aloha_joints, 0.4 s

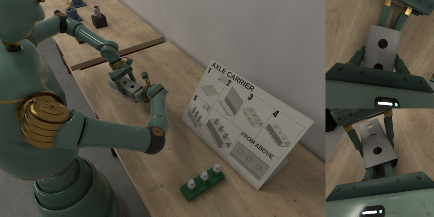R joints 66 24 -79 82 -81 53 -83, 480 60 16, -13 85 -52, 99 16 1, 22. L joints 88 45 -100 112 -117 57 -21, 471 103 22, 14 -44 -89, -96 -29 0, 74. Torso joints 277. Base. Camera 116 -740 785, 39 58 -71, 82 -57 -2
[1.543, 0.793, -1.750, 1.947, -2.045, 0.989, -0.363, 0.67, 1.155, 0.412, -1.373, 1.428, -1.417, 0.930, -1.442, 0.20, 0.277, 0.000, 0.000, 0.000]

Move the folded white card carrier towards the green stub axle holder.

[1.537, 0.790, -1.754, 1.939, -2.044, 0.985, -0.372, 0.78, 1.156, 0.410, -1.379, 1.424, -1.423, 0.929, -1.439, 0.20, 0.277, 0.000, 0.000, 0.000]
